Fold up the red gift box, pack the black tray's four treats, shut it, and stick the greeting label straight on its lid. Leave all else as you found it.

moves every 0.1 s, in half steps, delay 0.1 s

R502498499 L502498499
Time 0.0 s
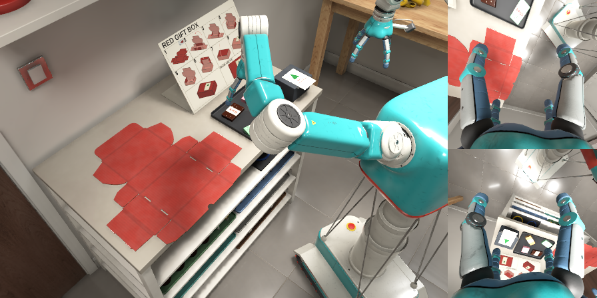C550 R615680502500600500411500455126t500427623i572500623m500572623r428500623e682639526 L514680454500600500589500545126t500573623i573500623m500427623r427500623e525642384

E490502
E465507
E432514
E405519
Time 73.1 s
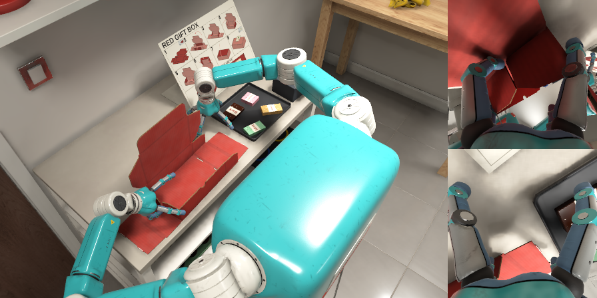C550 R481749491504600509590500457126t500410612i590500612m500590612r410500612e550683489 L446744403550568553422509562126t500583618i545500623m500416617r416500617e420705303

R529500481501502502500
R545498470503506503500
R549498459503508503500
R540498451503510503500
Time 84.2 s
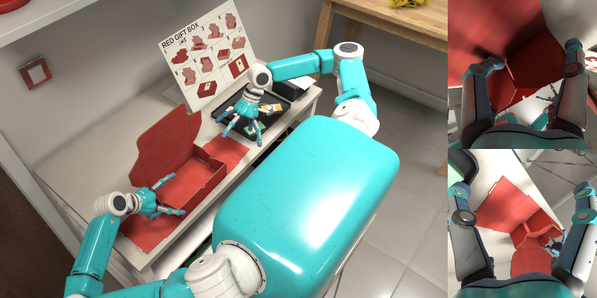C550 R506733461467584458449446433126t500410612i590500612m500590612r410500612e595681495 L446744403550568553422509562126t500582618i545500623m500417616r416500617e420705303

Lt500512491i511500500m500506505
Lt500514488i515500499
Lt500510491i517500499
Lt500502498i519500498m500510506
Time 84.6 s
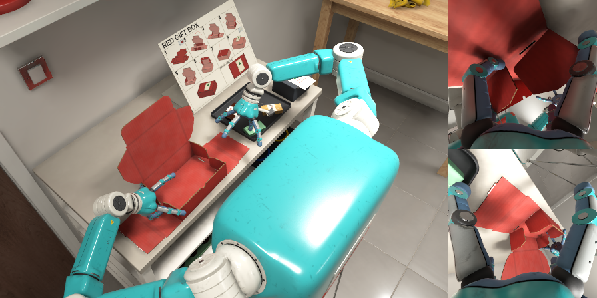C550 R506733461467584458449446433126t500410612i590500612m500590612r410500612e595682495 L446744403551568553422510562126t500596608i544500623m500415617r416500617e420705303

Lt500493506
hold
hold
Lt500496504i508500501
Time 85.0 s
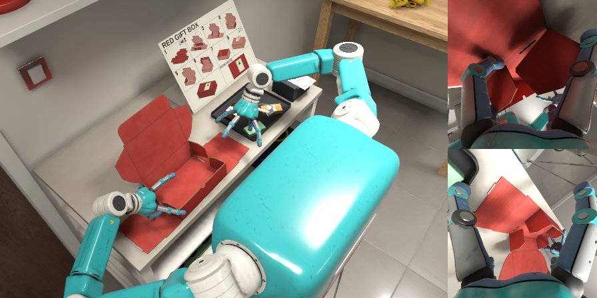C550 R506733461467584458449446433126t500410612i590500612m500590612r410500612e595682495 L446744403551568553422509562126t500595609i546500623m500415617r416500617e420705303

Lt500497502i510500501m500510506
Li512500500
Li515500499
Lt499499501i519500498
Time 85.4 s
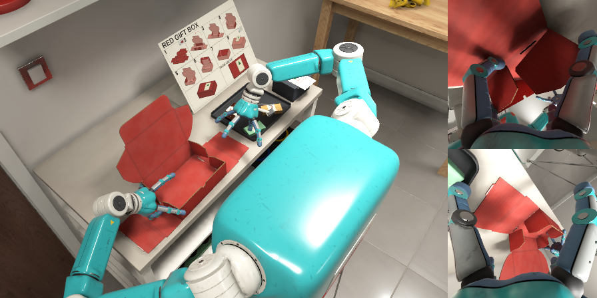C550 R506733461467584458449446433126t500410612i590500612m500590612r410500612e595682495 L446744403551568553422509562126t500593610i545500623m500416618r416500617e420705303

Rt500503502i501500500m500497502r499500499 Lt499499501
Rt500508506i502500499m500492506r497500498
Rt500513509i504500498m500486509r498500499
Rt500514509i502500499m500485509r497500499
Ri504500497
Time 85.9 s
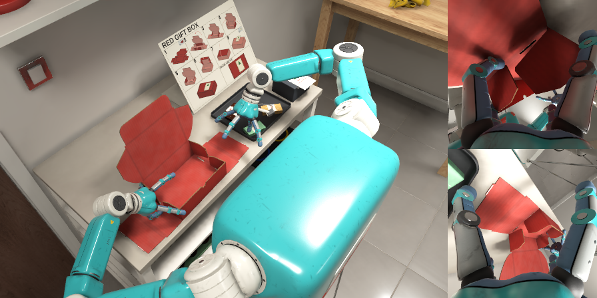C550 R506733461467584458449446433126t500417617i592500611m500584617r408500611e595682495 L446744403551568553422510562126t500594610i545500623m500416618r416500617e420705303

Ri502500499r498500499
Rr498500498
Ri501500499
Rt500496498i502500498r497500496
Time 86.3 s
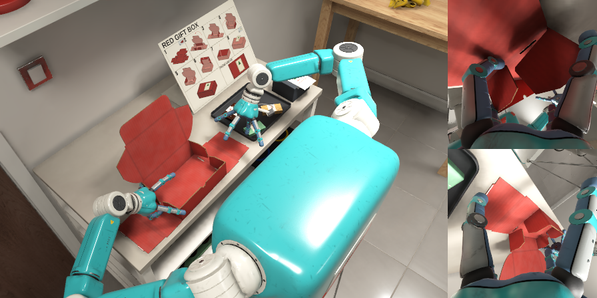C550 R506733461467584458449446433126t500427623i596500609m500573623r405500610e595682495 L446744403551568553422510562126t500594610i545500623m500416618r416500617e420705303

Rt500505500r497500497
Rt500507500
Rt500508501
Rt500505500
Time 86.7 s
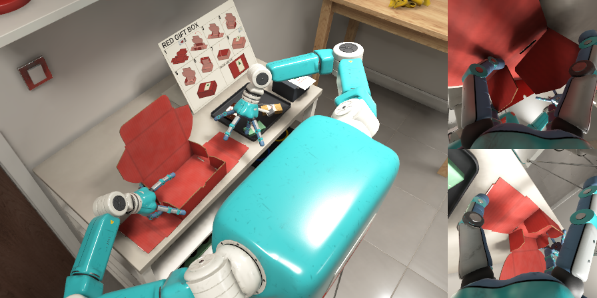C550 R506733461467584458449446433126t500431623i598500607m500573623r403500607e595682495 L446744403551568553422510562126t500594610i545500623m500416618r416500617e420705303

hold
hold
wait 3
R501522504503502497500
R501546507506502495500
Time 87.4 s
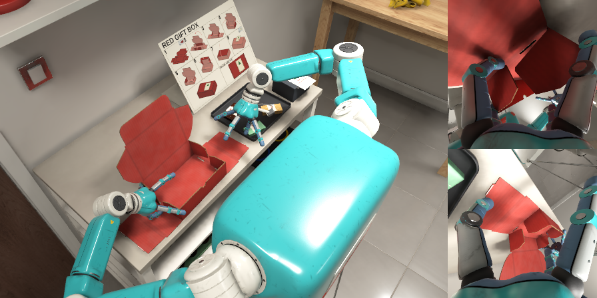C550 R506733461467584458449446433124t500436623i598500607m500573623r402500606e595682495 L446744403551568553422510562126t500594610i545500623m500416618r416500617e420705303

R501548504
R500538500
R499528498
R499518498
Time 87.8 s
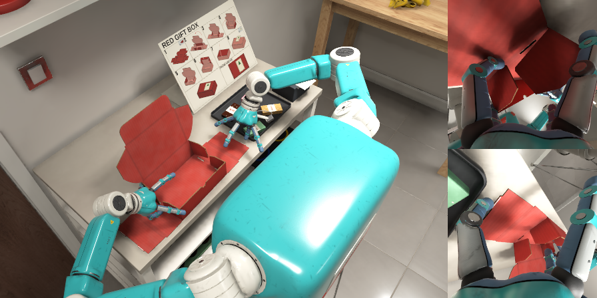C550 R506743462469586460447449432124t500436623i598500607m500573623r402500606e593686495 L446744403551568553422510562126t500594610i545500623m500416618r416500617e420705303

R496508495
R494504492t500497499
R492504488
R491504486t500501500
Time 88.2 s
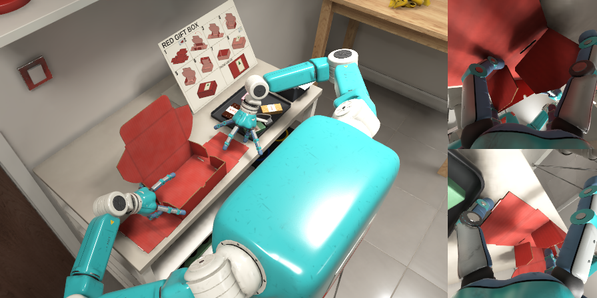C550 R505745461469587461447450432124t500435623i598500607m500573623r402500606e592687494 L446744403551568553422509562126t500594609i545500623m500416618r416500617e420705303

R494504490t500506501
Rt500510502
Rt500512502
Rt500512502
